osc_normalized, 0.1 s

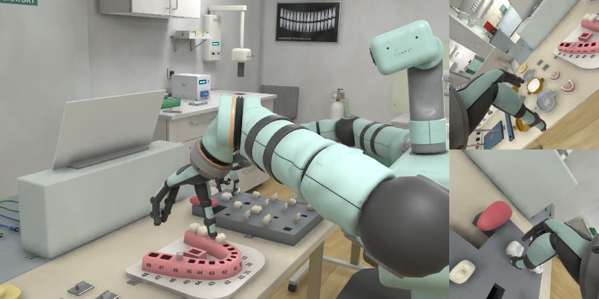R 689 -341 66, 0 0 -100, 100 -3 0, 26, tips 12 12 104, 12 66 105, 6 37 62. L 348 370 267, 0 0 -100, -100 0 0, 81, tips 13 10 103, 18 -89 104, 3 -90 105. Base. Camera -63 947 556, 50 -84 -23, -86 -52 2

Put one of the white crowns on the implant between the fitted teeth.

[0.002, -0.002, -0.025, 0.000, 0.000, 0.000, 0.57, 0.000, 0.038, 0.000, 0.000, -0.031, 0.000, 0.000, 0.000, 0.000, 0.000, 0.000, 0.000, 0.000, 0.000, 0.000, -1.00, 0.000, 0.000, 0.000, 0.000, 0.000, 0.000, 0.000, 0.000, 0.000, 0.000, 0.000, 0.000]
